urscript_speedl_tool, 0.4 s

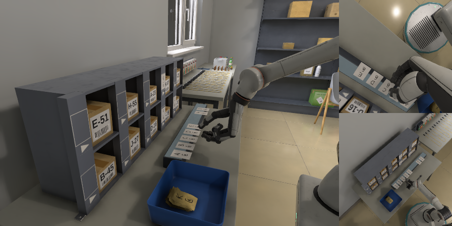R 156 381 791, -84 47 27, 45 88 -14, 16, tips 22 48 177, 34 85 178, 9 85 178, -14 57 94, -31 55 85. Base. Camera 485, 0 36 93, 100 -1 0

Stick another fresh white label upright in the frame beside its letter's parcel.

speedl(in_tool([0.001, 0.009, 0.007, 0.00, 0.00, 0.00]), a=5)
rq_move(225)
set_thumb([0.000, 0.000, 0.000])
set_index([0.000, 0.000, 0.000])
set_middle([0.000, 0.000, 0.000])
set_ring([0.000, 0.000, 0.000])
set_little([0.000, 0.000, 0.000])
set_base([0.000, 0.000, 0.000])
